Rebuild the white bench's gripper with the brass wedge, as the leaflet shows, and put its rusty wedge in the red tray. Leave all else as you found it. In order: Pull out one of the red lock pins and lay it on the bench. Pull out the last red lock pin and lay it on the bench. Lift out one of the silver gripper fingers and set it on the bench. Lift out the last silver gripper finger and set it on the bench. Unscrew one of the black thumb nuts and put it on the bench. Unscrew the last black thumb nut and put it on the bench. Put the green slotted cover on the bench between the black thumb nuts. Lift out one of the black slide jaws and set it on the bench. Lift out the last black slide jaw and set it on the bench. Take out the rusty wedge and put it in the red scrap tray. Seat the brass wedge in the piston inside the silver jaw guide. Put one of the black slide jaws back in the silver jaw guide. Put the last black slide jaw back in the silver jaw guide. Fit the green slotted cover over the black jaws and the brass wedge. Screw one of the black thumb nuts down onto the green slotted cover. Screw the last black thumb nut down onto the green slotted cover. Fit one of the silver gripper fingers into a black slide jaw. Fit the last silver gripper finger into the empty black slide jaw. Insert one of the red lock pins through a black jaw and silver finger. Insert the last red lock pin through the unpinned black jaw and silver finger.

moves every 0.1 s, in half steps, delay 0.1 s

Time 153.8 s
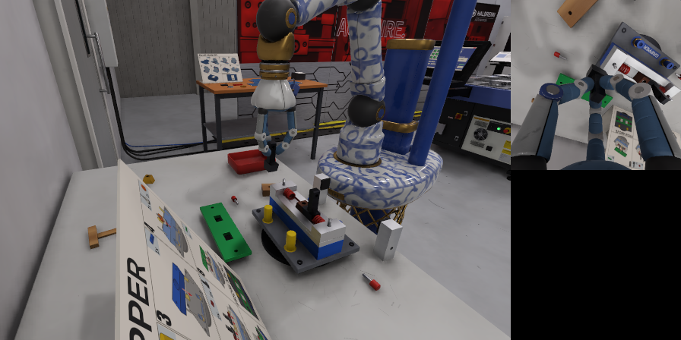C526 R507555389500600499542499409011t500489646i513507647m487507647e563470444

R474596538
R475590533
R484570521
R493550511
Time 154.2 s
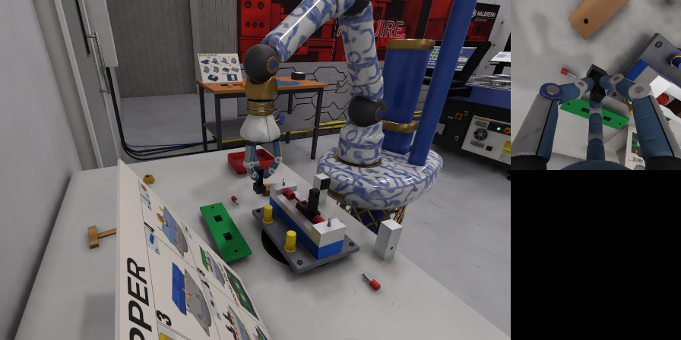C526 R501576397501600500542500409011t500489646i513507647m487507647e555474442

R499524505
hold
hold
R502500499
Rt500503499i490498496m510498496
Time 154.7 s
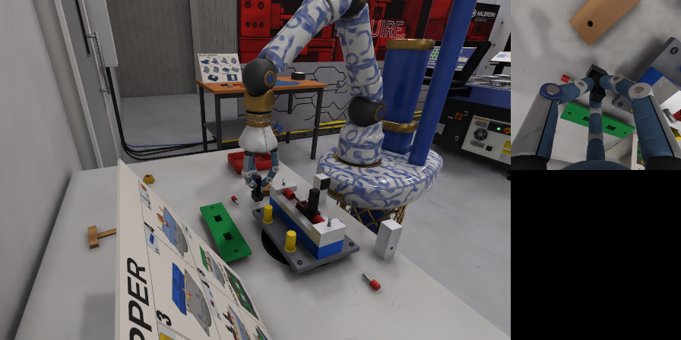C526 R501580397500600500542500409011t500489646i513507647m487507647e554474442

R501504502497500499500
R501508502494500497500
R501514502
R500516500
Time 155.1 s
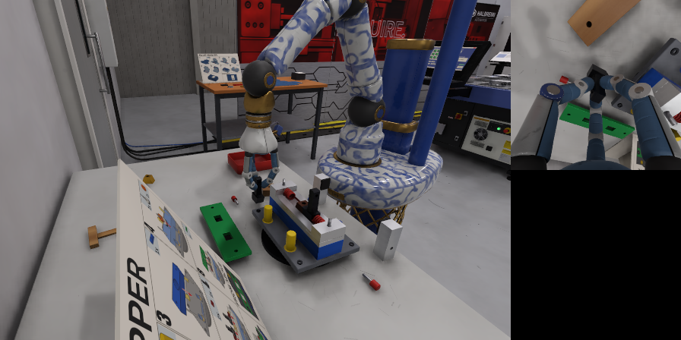C526 R501581397501600498542498409011t500489646i513507647m487507647e553474442

R500514500
R500510500t500502499
hold
hold
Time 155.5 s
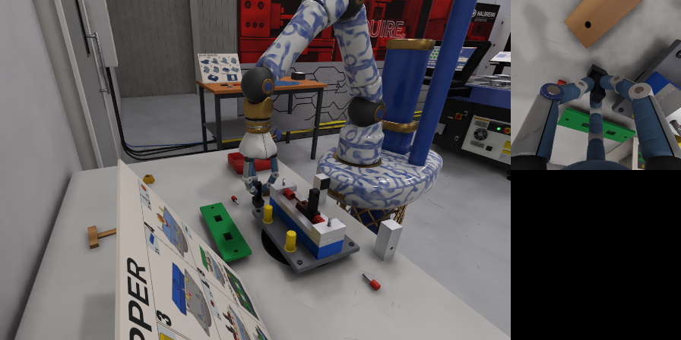C526 R501584397502600497542497409011t500489646i513507647m487507647e552475442

hold
R500500500t500501499i495499498m505499498
Rt500501500i499500500m501500500
Rt500499500i501501500m499501500
Rt500498500i501501500m499501500
Rt500497500i502501500m498501500
Rt500497500i502502500m498502500
Rt500492500i506504499m494504499
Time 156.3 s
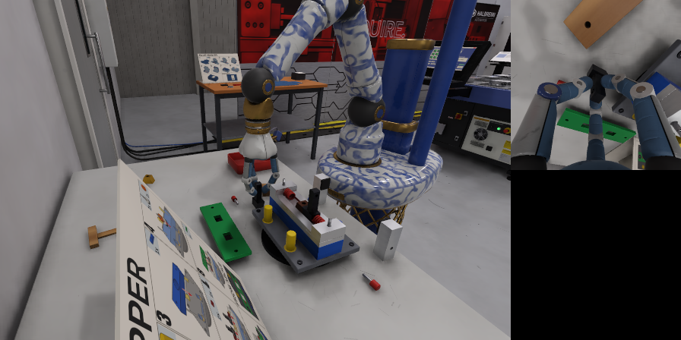C526 R501584397501600497542497409016t500486646i515508647m485508648e552475442

Ri504503499m496503499
hold
Rt500498500i501500500m499500500
hold
hold
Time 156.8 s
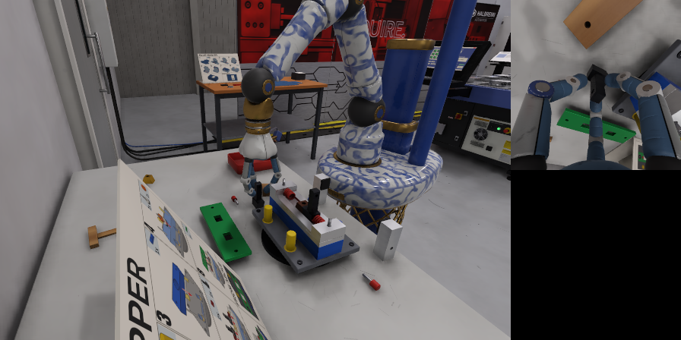C526 R501584397502600497542497409028t500478646i519511646m481511647e552475442

R500492500
R500480500
R500464500
R500452500
R504446495499504498500t500498500i501501500m499501500
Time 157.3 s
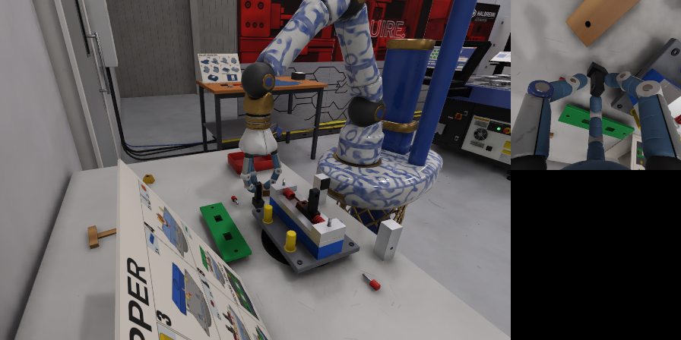C526 R501580397501600497542497409028t500478646i519511646m481511647e553474443

R510442485500512500500
R518440471502522499500
R527438459502530499500
R532442451502534499500
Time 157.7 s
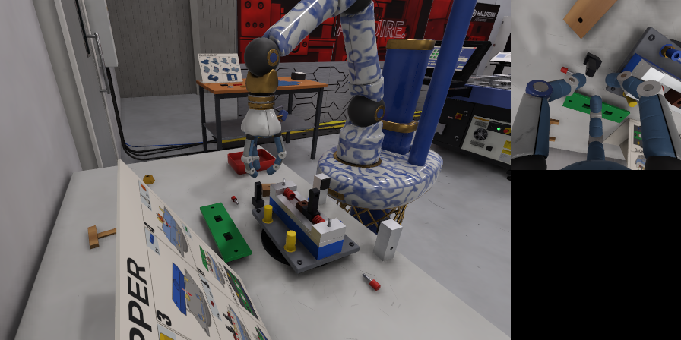C526 R504567393501600497531497405031t500477646i520512646m480512647e560471444

R533446449500536500500
R533454449500538500500
R533464449502538499500
R533474449502538499500
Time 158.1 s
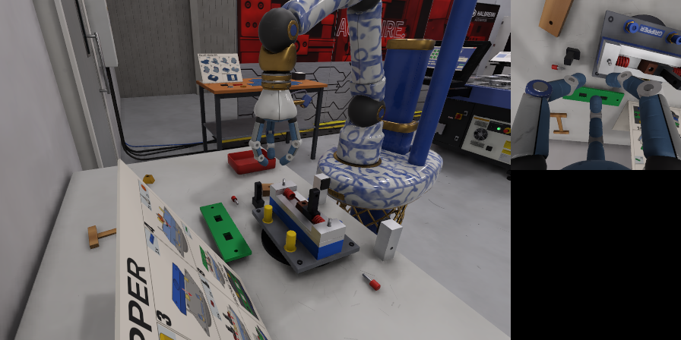C526 R511556383500600497505497400031t500476646i520512647m480512647e564471441

R533482449502536499500
R533486449500536500500
R533492449500536500500
R534496451500538500500
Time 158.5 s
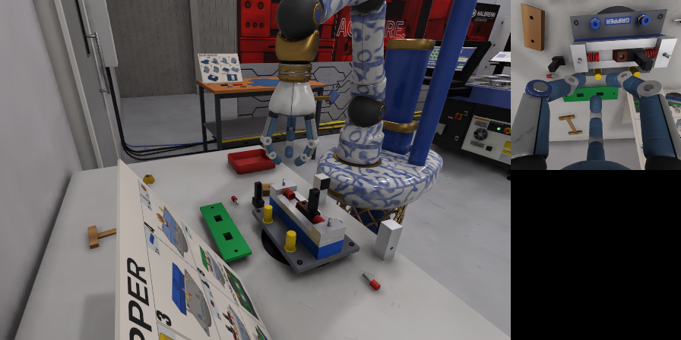C526 R517552373500600499481499402031t500476646i520512647m480512647e564472438

R533500449502538499500
R531502450500536500500
R530504452500534500500
R525510463500528500500
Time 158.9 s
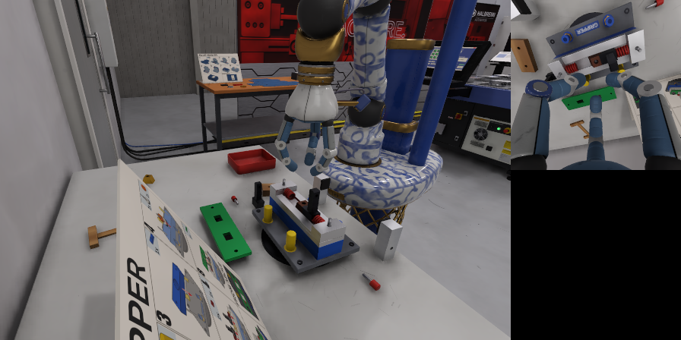C526 R524552362500600500455500411031t500476646i520512647m480512647e565474431

R517520477500518500500
R507520489500508500500
R502510496
hold
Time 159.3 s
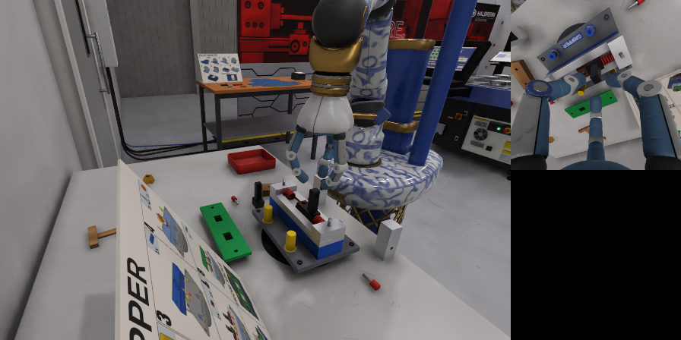C526 R528555357500600501443500418031t500476646i520512647m480512647e565476427

hold
hold
R498510501
R497520499
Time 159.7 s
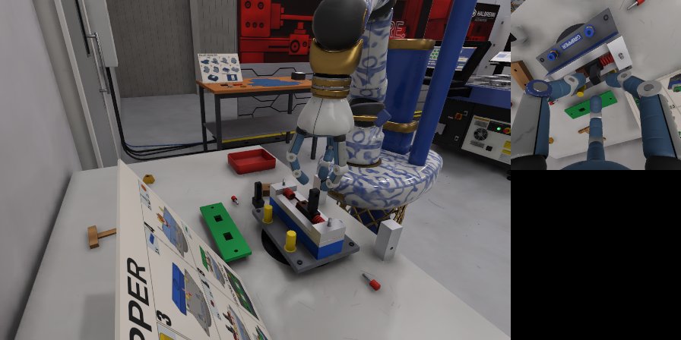C526 R528556357500600500443500418031t500476646i520512647m480512647e565476427

R497532499
R497538499
R500538500
R500532500
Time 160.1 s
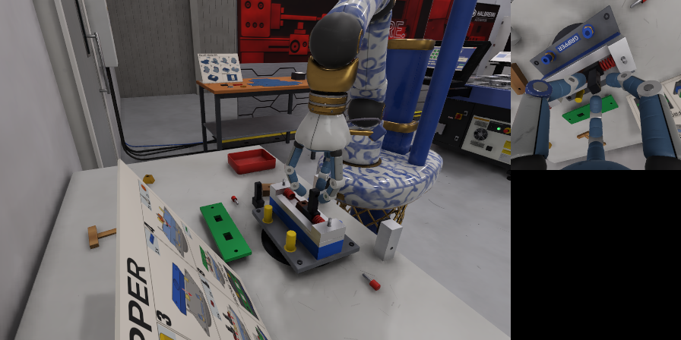C526 R528564356500600501443500418031t500476646i520512647m480512647e564477425

R500518500
hold
hold
Rt500502500i498499500m503498500
Rt500505500i496498500m505497500
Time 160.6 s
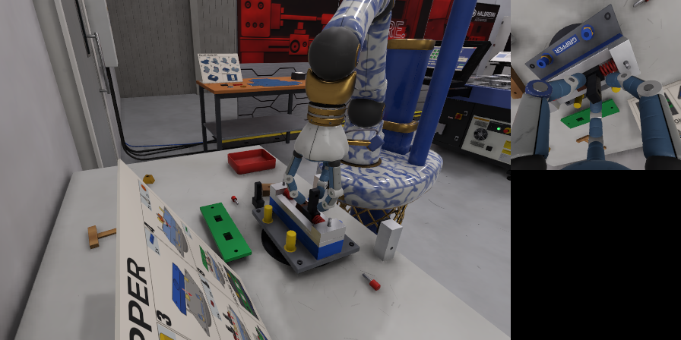C526 R528566356500600500443500418031t500476646i520512647m480512647e563478425

hold
Rt500505500i496498500m505497500
Rt500505500i496497500m505497500
Rt500505500i496497500m505497500
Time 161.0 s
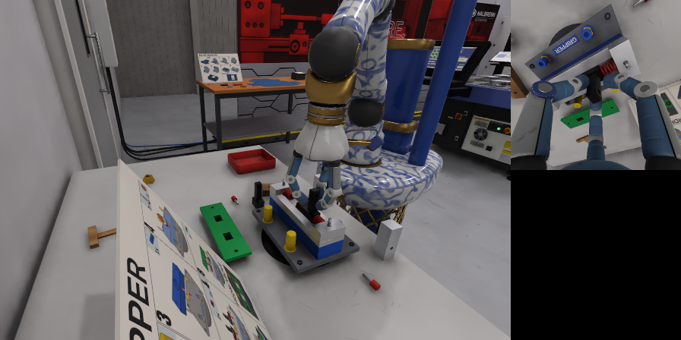C526 R528566356500600500443500418021t500482646i517510647m484509647e563478425

Rt500499500i496497500m505497500
Rt500499500i495498500m500500499
Ri495498500
Ri495498500
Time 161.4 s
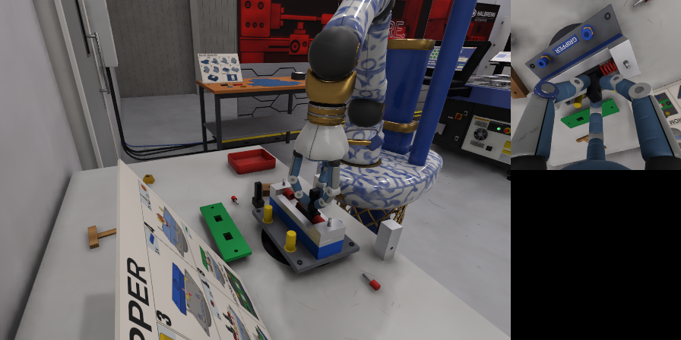C526 R528566356500600500443500418014t500482647i512507647m488508648e563478425

Rt500501499i499499499m501499499
Rt500505498i496497497m506496498
hold
Rt500504499m505497498
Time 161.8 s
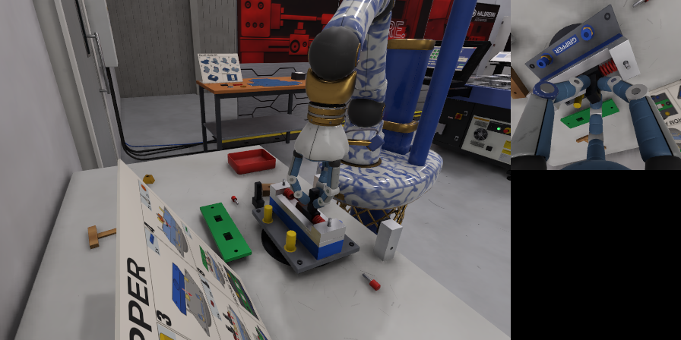C526 R528566356500600500443500418012t500483646i509506647m487508646e563478425

Ri496498498
hold
Rt500504498
R500498500
R500490500i495497497m505496497
R500478500
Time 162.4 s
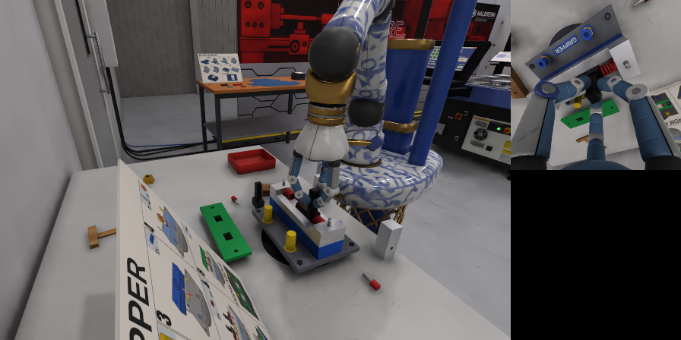C526 R528566356500600500443500418011t500484646i509505646m488507647e563478425

R500468500
R502464499
R507456484t500505498m506496497
R517452465i494497497
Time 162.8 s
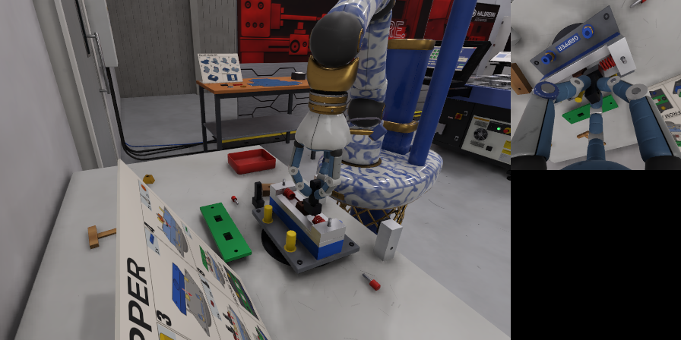C526 R528561356500600500443500418011t500484646i509505646m488507646e564477426

R528456440
R536468422
R539498415i495497498
R537532421
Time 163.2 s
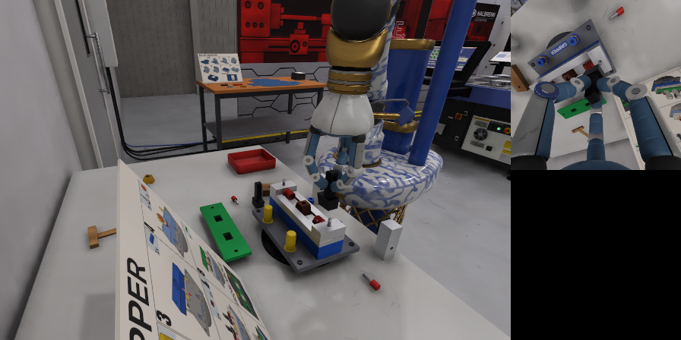C526 R533552345500600501443500418010t500484646i508505646m488507646e564480419

R526566441
R517588462
R512596477i495498497m506495496
R508590482
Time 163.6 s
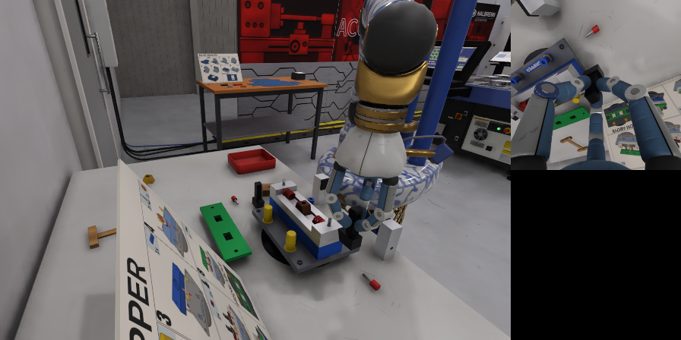C526 R539564332500600501443501418010t500484646i508505646m489507646e564489408

R504572491
R502548496
R500524500
hold
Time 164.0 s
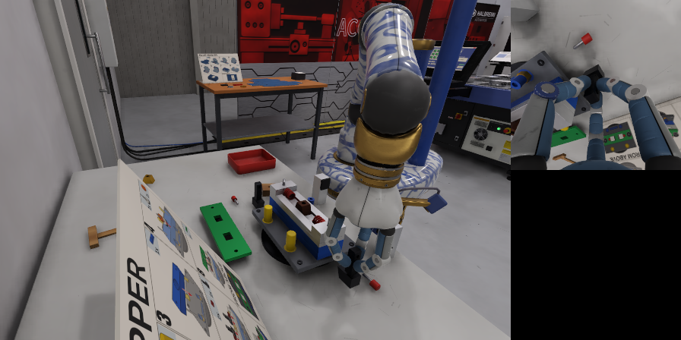C526 R541580329500600501443501418010t500484646i508505646m489507646e563494403

hold
R501498502
Rt500506497i496498498
hold
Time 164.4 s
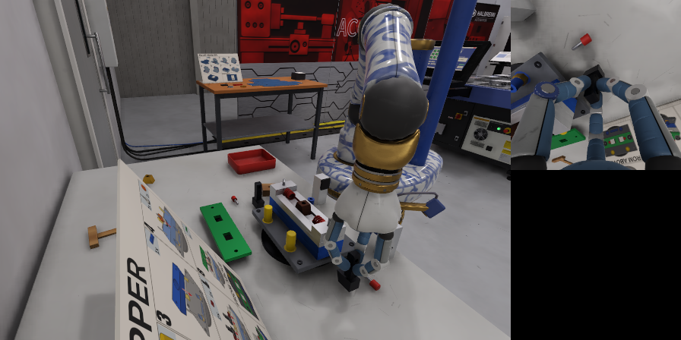C526 R540580329500600500443500418010t500484646i508505646m489507646e563494403

R501504497505500501500
R500508496512500500500
R500514496510500501500
R499516498
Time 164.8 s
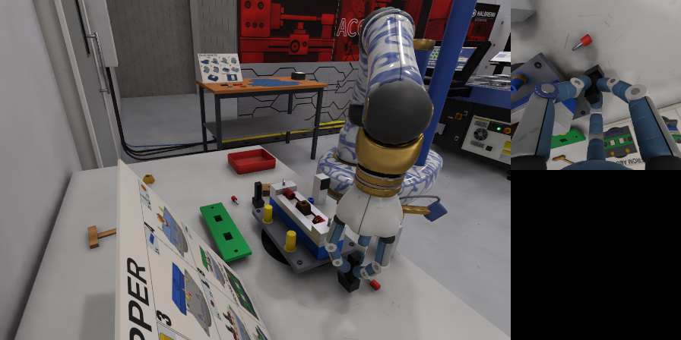C526 R541581329500600504443503418010t500484646i508505646m489507646e563497401

R500514500
R500512500
hold
Rm506494496
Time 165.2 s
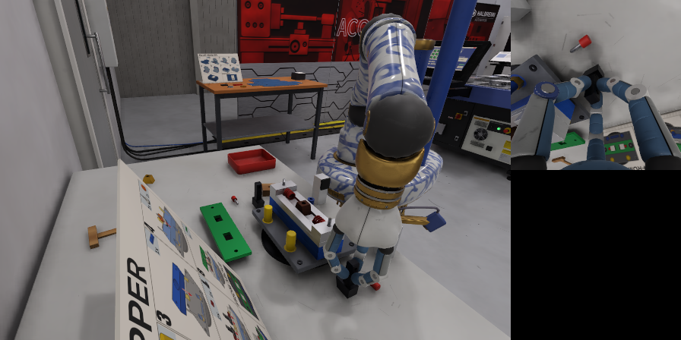C526 R540585329499600506443504418010t500484646i508505646m489507646e563499399

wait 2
Rt500503499i498499499m503497498
Rt500501500i499500500m501500500
Rt500499500i501501500m499500500
Rt500498500i502501500m499501500
Rt500498500i502501500m498501500
Rt500497500i503501500m497501500
Rt500495500i509505500m495502500
Rt500497500m495502500
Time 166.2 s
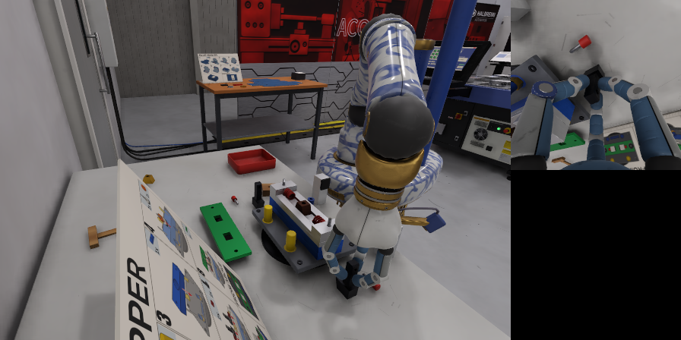C526 R540585329499600506443504418016t500481647i510506646m486509646e563499400

hold
hold
hold
hold
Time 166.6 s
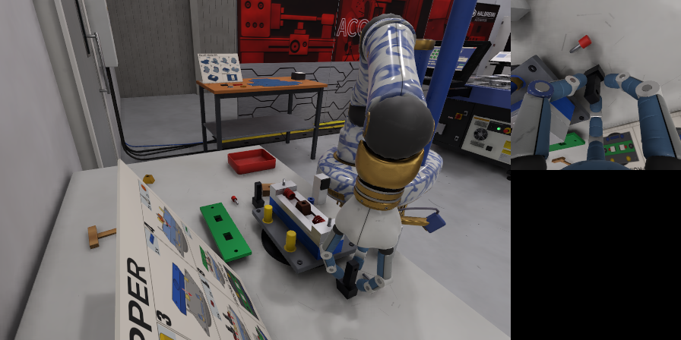C526 R540585329499600506443504418028t500478647i519511646m481511646e563499400

R500492500
R500480500
R500464500
R500452500
R498446508t500494500i505503500m495503500
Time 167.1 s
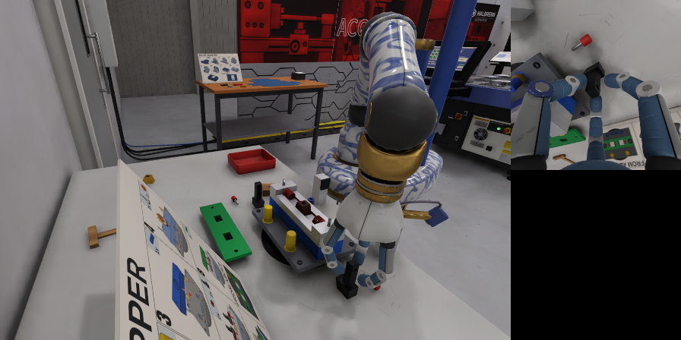C526 R540581329499600506443504418028t500478647i519511646m481511646e563498400

R491442524t500493500i506504500m494504500
R481440543497500499500
R471436565
R465446583497502499500
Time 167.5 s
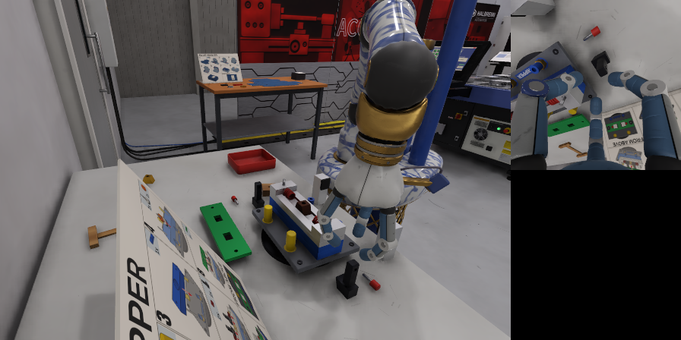C526 R538567335499600504443503418040t500471647i524514646m476514646e564488410

R461468592496500498500m499500500
R458492596496500498500
R459510593497500499500
R467522575497500499500
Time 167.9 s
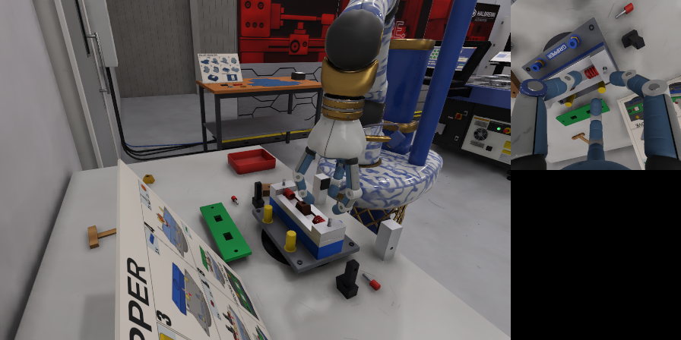C526 R529562354500600501443501418042t500471647i525515646m475515646e564477425

R480530546
R490526519
R497512506
hold
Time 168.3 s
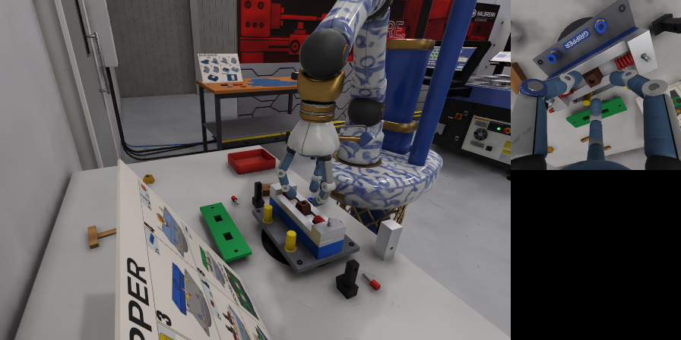C526 R526567362500600500443500418042t500471647i525515646m475515646e563476428

hold
hold
R499506498
R499512498500498500500
R499518498
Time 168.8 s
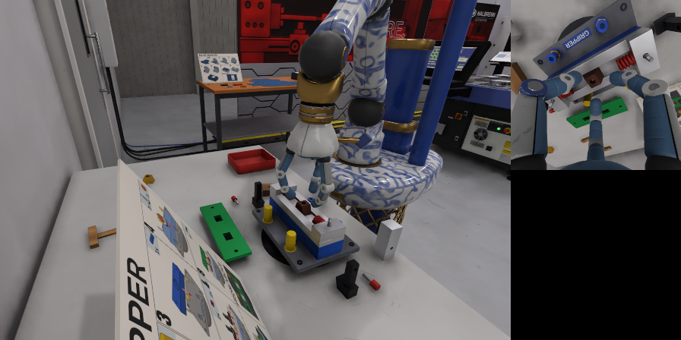C526 R525568362500600500443500418042t500471647i525515646m475515646e563476428

R500522500
R500522500
R500518500
R500510500
